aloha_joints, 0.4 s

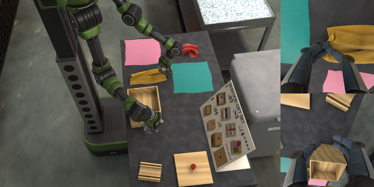R joints 61 2 106 39 -95 111, 336 -543 204, 0 0 -100, -96 -26 0, 30, tips 0 -24 146, 12 23 146, -12 23 147. L joints -27 32 31 18 -99 25, 471 -19 21, 0 0 -100, -100 -1 0, 0, tips 0 3 145, 12 -2 146, -12 -7 147. Torso joints 792. Base. Camera 300 -1272 1566, -1 58 -81, 99 -8 -7
[-0.477, 0.558, 0.536, 0.309, -1.721, 0.431, 0.00, 0.000, 0.003, 0.145, 0.012, -0.002, 0.146, -0.012, -0.007, 0.147, 1.070, 0.029, 1.852, 0.677, -1.658, 1.943, 0.24, 0.000, -0.024, 0.146, 0.012, 0.023, 0.146, -0.012, 0.023, 0.147, 0.792, 0.000, 0.000, 0.000]

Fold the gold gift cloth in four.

[-0.477, 0.559, 0.534, 0.308, -1.720, 0.431, 0.07, 0.000, 0.019, 0.145, 0.012, -0.017, 0.146, -0.012, -0.020, 0.146, 1.070, 0.029, 1.853, 0.677, -1.658, 1.943, 0.24, 0.000, -0.024, 0.145, 0.012, 0.024, 0.146, -0.012, 0.024, 0.147, 0.792, 0.000, 0.000, 0.000]
